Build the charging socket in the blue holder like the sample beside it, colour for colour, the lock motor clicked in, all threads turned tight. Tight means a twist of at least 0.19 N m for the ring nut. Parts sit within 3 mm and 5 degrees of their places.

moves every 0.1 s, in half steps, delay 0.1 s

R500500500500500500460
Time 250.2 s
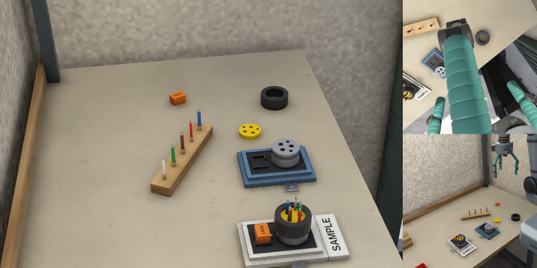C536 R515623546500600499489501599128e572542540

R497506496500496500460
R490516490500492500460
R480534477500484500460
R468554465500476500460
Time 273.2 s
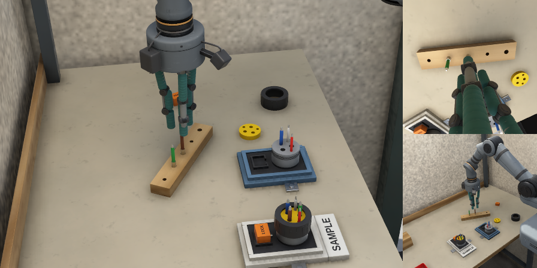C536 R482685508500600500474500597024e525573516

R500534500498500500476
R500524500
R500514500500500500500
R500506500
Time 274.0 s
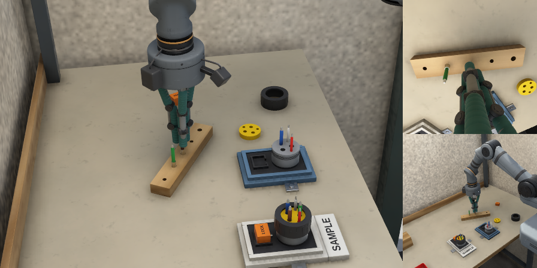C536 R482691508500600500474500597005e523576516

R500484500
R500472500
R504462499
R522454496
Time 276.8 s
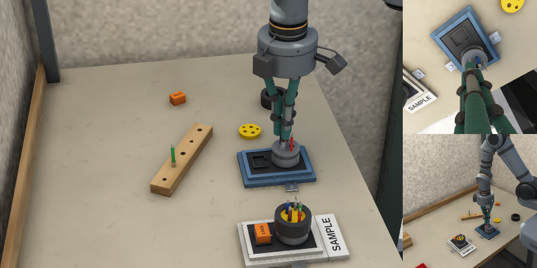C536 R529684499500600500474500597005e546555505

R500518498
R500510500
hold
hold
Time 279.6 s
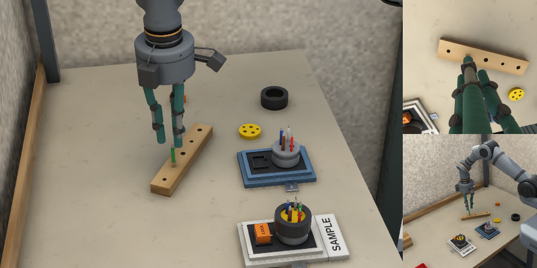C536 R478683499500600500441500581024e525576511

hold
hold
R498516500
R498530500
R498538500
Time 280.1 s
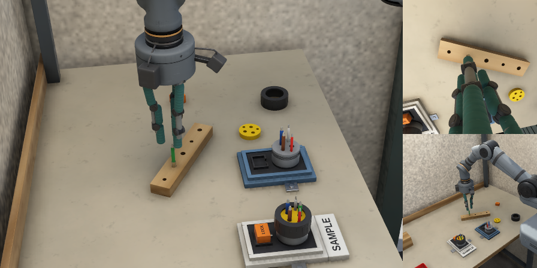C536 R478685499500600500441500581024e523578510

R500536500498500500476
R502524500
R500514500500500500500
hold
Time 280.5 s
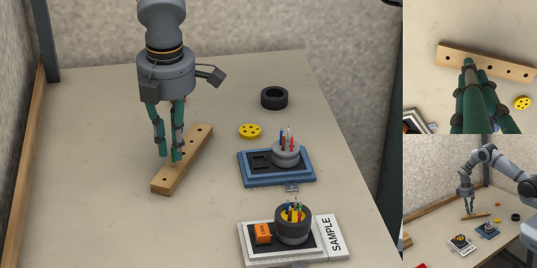C536 R478691499500600500441500581012e522581510

R500502500
hold
R500500500
R500494500
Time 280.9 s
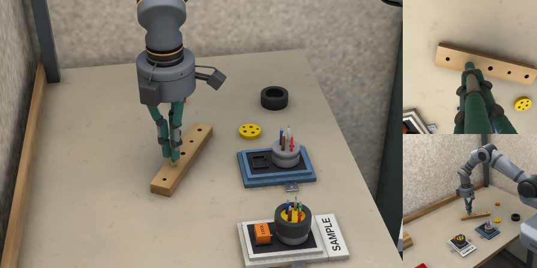C536 R477691499500600500441500581005e522581510

R500484500
R500472500
R502460502
R518452501
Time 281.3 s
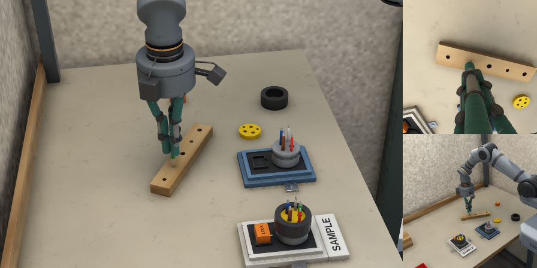C536 R478687499500600500441500581005e524577511

R539448501
R565448503
R586450504
R598456506
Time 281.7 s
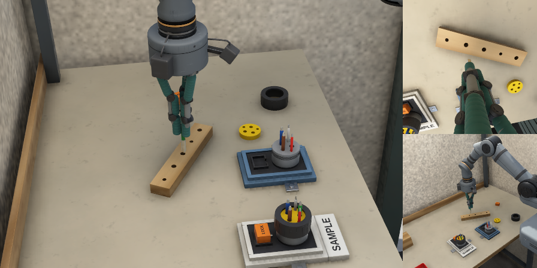C536 R488676499499600500441500581005e534563512

R600462505
R602468505
R602472505
R604478504
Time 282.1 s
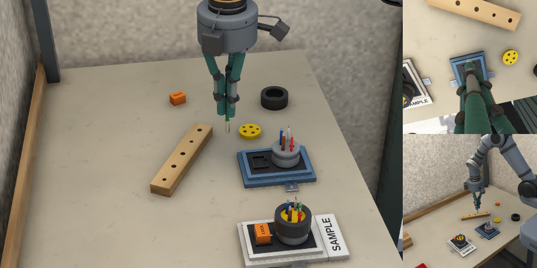C536 R509668500498600500441499581005e550551515

R604484504
R594500504
R578516503
R545536500
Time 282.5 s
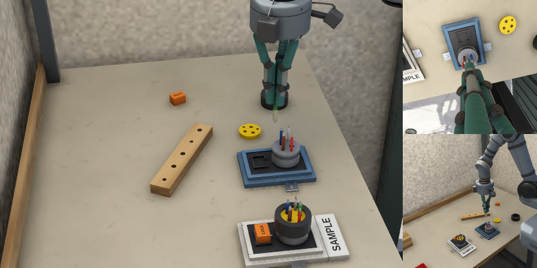C536 R530667502499600500441499581005e562545516

R516550499
R502548500
R498534500
R500516500
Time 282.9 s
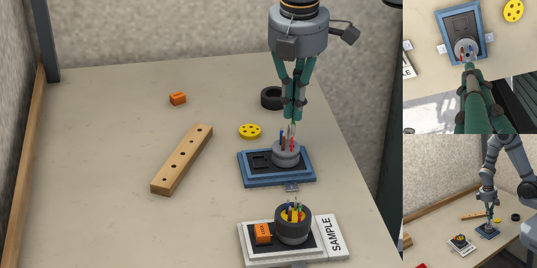C536 R534676501500600500441500581005e555549511

hold
R500500500
hold
R500502500
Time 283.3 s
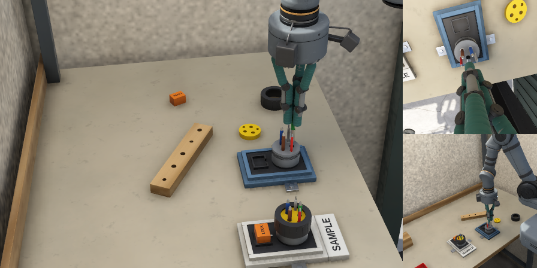C536 R534677501500600500442500581005e554549511

R500506500
R500514500
R500520500
R500524500
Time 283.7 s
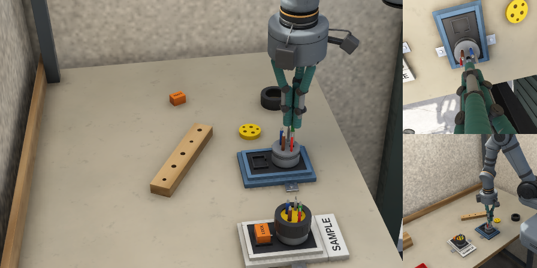C536 R534679501500600500442500581005e552551509

R500528498
R502530500
R500526500
R500518500
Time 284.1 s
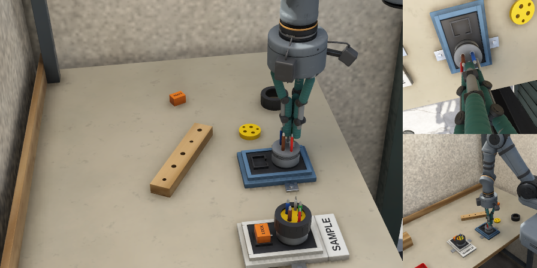C536 R534685501500600500442500581005e546555506

hold
R500502500
hold
hold
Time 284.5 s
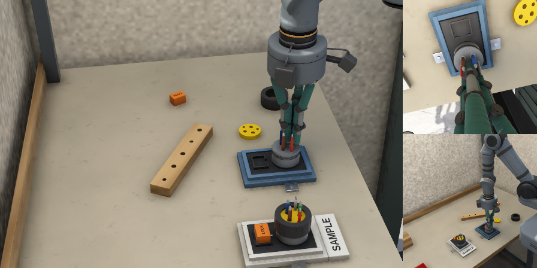C536 R534687501500600500442500581005e545556506

R500500500500500500510
R502500500500500498504
hold
hold
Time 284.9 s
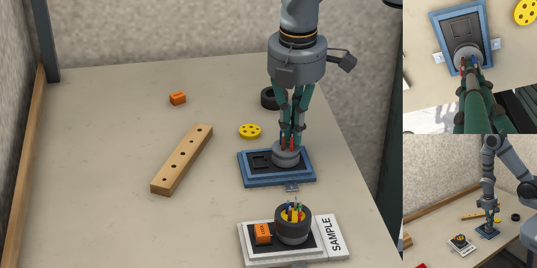C536 R534687501500600500442500581010e545556506

R500498500
R500488500
R500476500
R500464502
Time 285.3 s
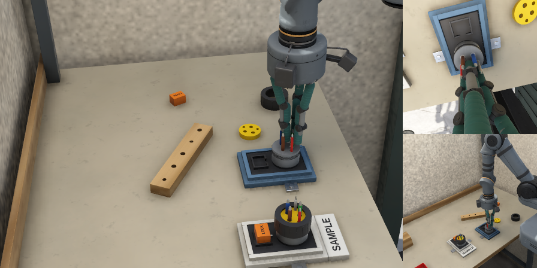C536 R534685501500600500442500581010e547554507

R499456504500500500540
R487460520500498500540
R473470541500496500540
R460486562500494500540
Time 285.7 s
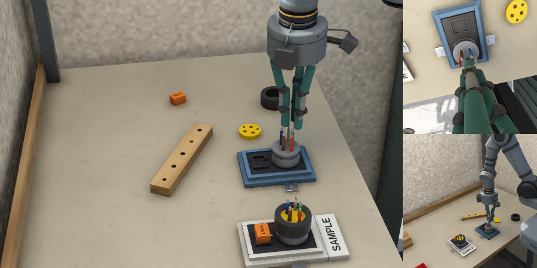C536 R532677504500600500441500580018e553549515

R452500575500492500540
R451516579500490500532
R454532575500490500500
R460550564500490500500
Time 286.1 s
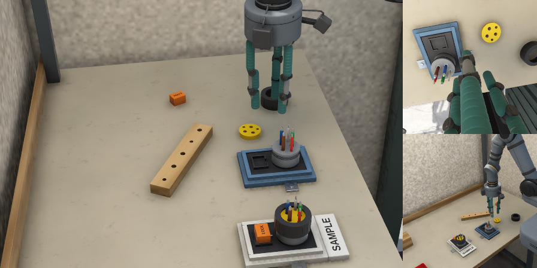C536 R523678520500600499436501577053e545552527

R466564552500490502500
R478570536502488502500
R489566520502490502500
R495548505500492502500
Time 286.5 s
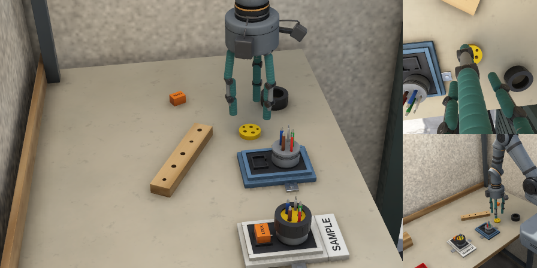C536 R516692530501600500429501571063e532563531

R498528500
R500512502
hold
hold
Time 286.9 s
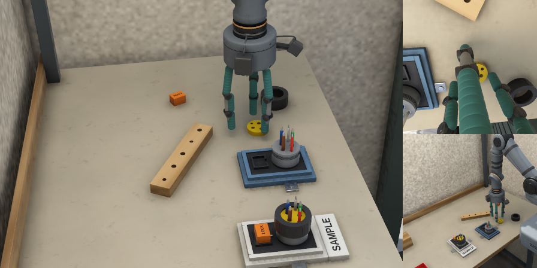C536 R516697531500600500428500569063e529566531

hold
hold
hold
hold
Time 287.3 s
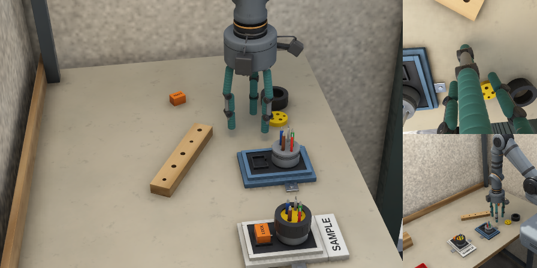C536 R516697531500600500428500569063e529566531

R502494500500486500500
R505488503500470500500
R516484511500450500500
R528482522500434500500
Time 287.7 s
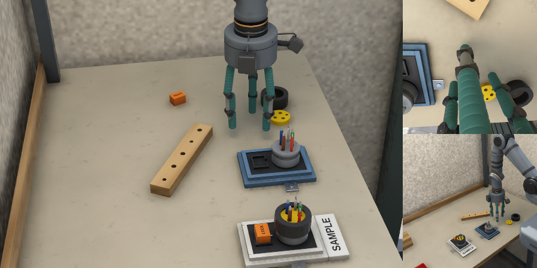C536 R517696531500600500418500557063e531564532

R542486531500426500500
R549492536500424500500e524488536
R548498534500426500500e529494538
R544504533500430498500e533502537
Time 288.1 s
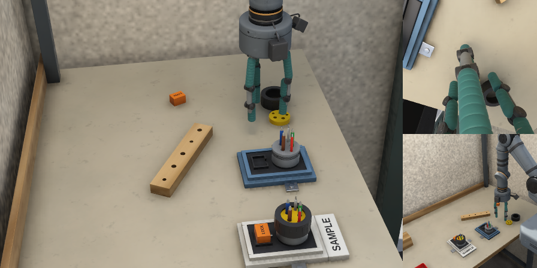C536 R526693538499600500400499506063e536561539

R535510525500444498500e525510530
R525514514500462500500e515512518
R511518504500482500500
R504522501
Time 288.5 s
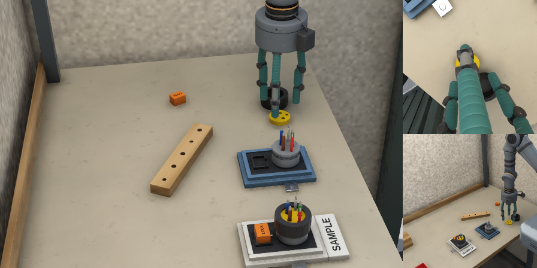C536 R532695542499600500405499470063e540564544

R500516500
R500506500500500500500
Re511500506
hold
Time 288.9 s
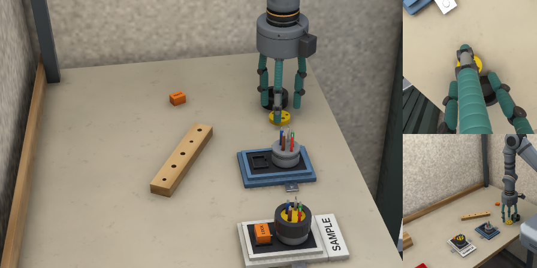C536 R532698542500600500405500469063e540566544

hold
hold
hold
hold
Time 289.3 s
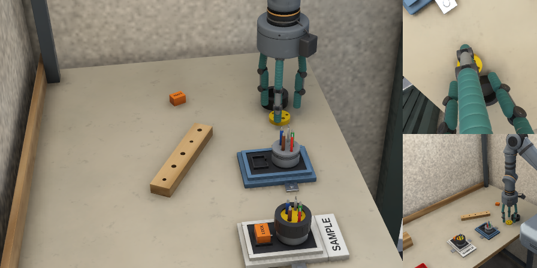C536 R532698542500600500405500469063e541566544

R502508500
R502518500
R500522500
R498520500500500500460
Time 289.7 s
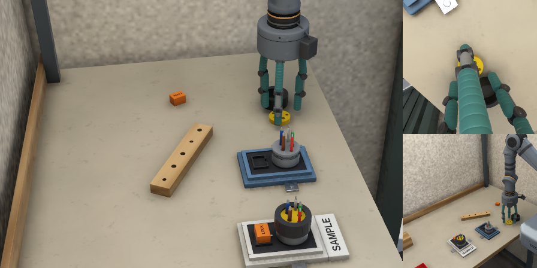C536 R532700542500600500405500469063e539569543

R500514500500500500460
R500508498500500500460
R500504500500500500460
R500500500500500500460
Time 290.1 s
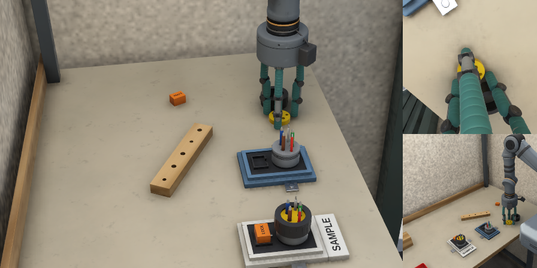C536 R532703542500600500405500469045e537571543

R500500500500500500490
R500500500500500500490e530504511
R500492500500500500490e535500512
R502482502e521488506
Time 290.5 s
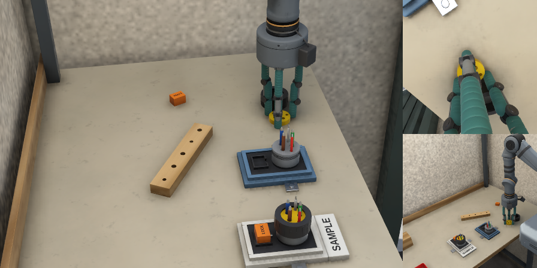C536 R532703542500600500405500469043e542571545

R500468498500510500500e521470505
R497450494500520500500
R498424490500536500500
R501406484500550500500
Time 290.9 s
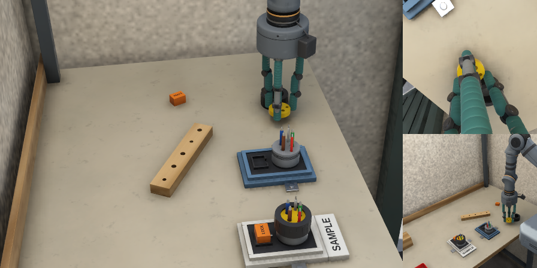C536 R532694542500600500402500479043e549561546

R500402465502556498500
R497410446502558498500
R495430424500558500500
R496452407500558500500
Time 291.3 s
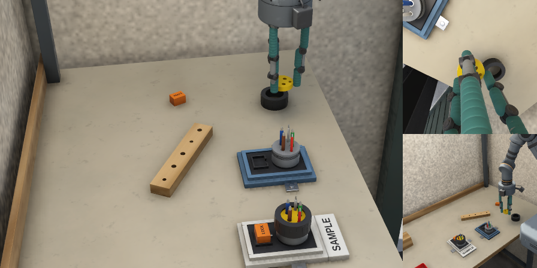C536 R532674533500600500402500521043e561550544

R498482395500558498500
R498508393500558498500
R498528403498558500500
R498536419498554502500
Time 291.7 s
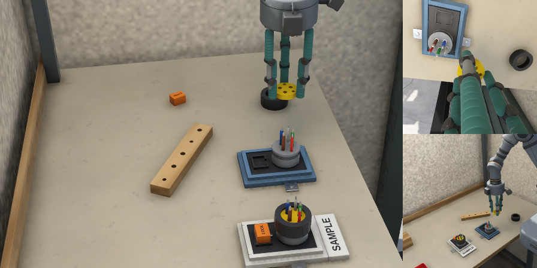C536 R531671511501600501420500560043e558552529

R499534447498542502500
R499526472498530500500
R498514490496516501500
hold
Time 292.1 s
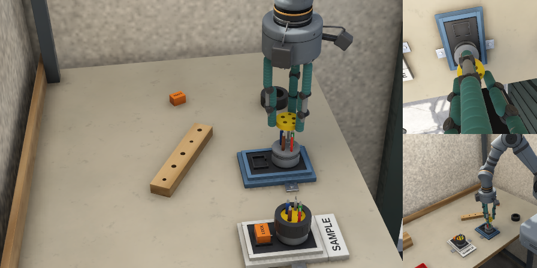C536 R531678501500600501440500580043e555555521

hold
hold
R500506498500498500500
R500512498500496500500
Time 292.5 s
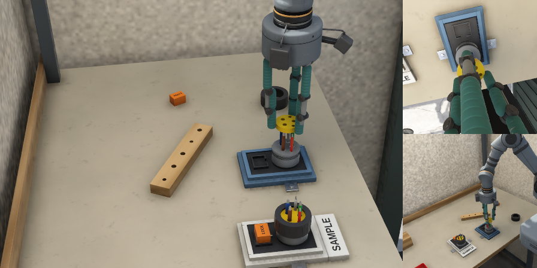C536 R531678501500600500440500580043e555555521

R500516500
R500520502
R500524500
R500528500
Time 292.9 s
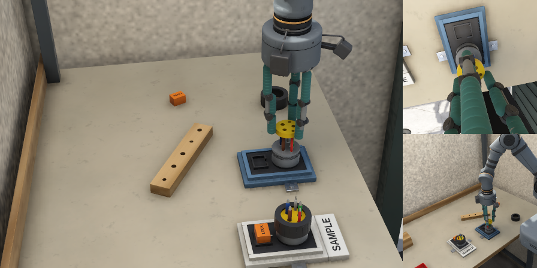C536 R531682501500600500439500579043e552558519

R498530500
R500530500
R500524500
R500518500
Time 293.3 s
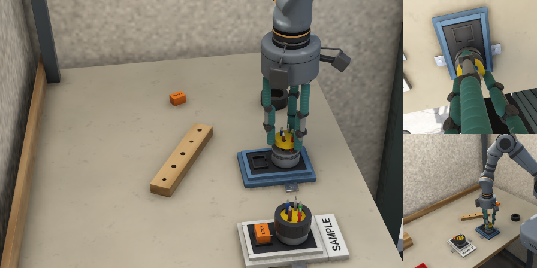C536 R531688501500600500439500579043e549562517

hold
R500502500
hold
hold
R500502500500500500511
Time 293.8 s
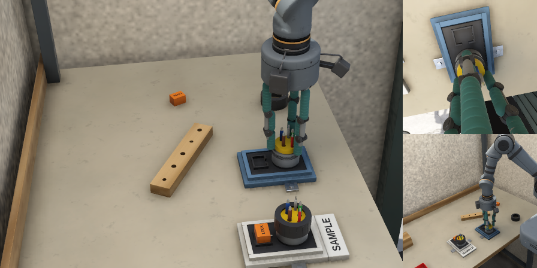C536 R531690501500600500439500579043e549562516

hold
hold
hold
hold
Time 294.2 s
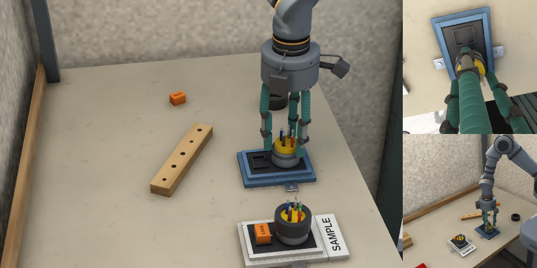C536 R531690501500600500439500579054e549563516

hold
R500492500
R500474500
R500456500
R500442500
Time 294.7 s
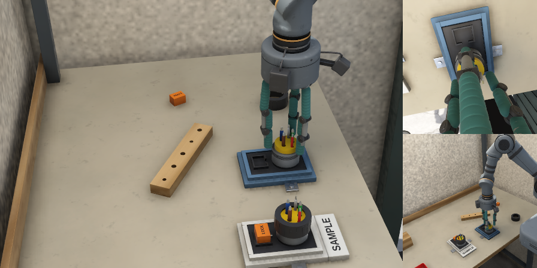C536 R531686501500600500439500579054e551559518

R486444515
R464458541
R442478565500502500500
R430496579500504500500
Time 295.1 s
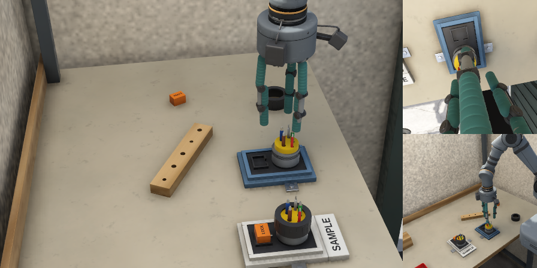C536 R526676507500600499439500579054e553554528

R427508583502506500500
R427514582
R427518582500504502500
R427522582500504502500
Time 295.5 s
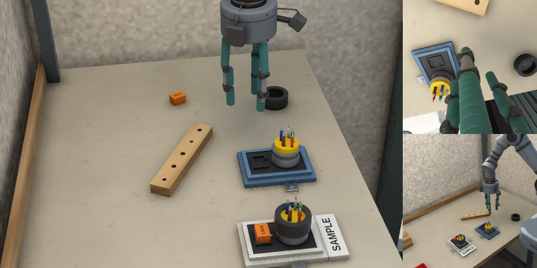C536 R511678524500600500441501581054e544559538

R427524583500506502500
R428528579502506502500
R428530579502504502500
R430534579500504502500
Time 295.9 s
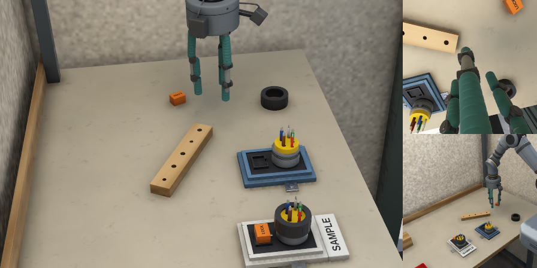C536 R495683542501600500445501583054e533568548

R434538574500506502500
R440542567
R454540549502504502500
R473532529
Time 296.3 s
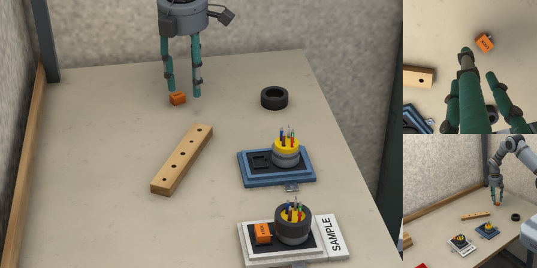C536 R482691557501600499447501585054e524580556

R488520510
hold
hold
R500500498
